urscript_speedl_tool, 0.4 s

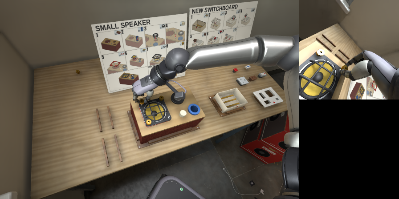R 14 473 281, 0 100 0, -98 0 -18, 6, tips 15 26 105, 14 51 105, 6 38 52, -9 36 47. Base. Camera 630, 8 85 52, 100 -9 0

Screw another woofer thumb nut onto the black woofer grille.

speedl(in_tool([-0.001, 0.001, 0.015, 0.00, 0.00, 0.00]), a=5)
rq_move(255)
set_thumb([-0.004, 0.000, 0.000])
set_index([-0.003, 0.001, 0.001])
set_middle([0.000, 0.000, 0.000])
set_ring([0.000, 0.000, 0.000])
set_base([0.000, 0.000, 0.000])
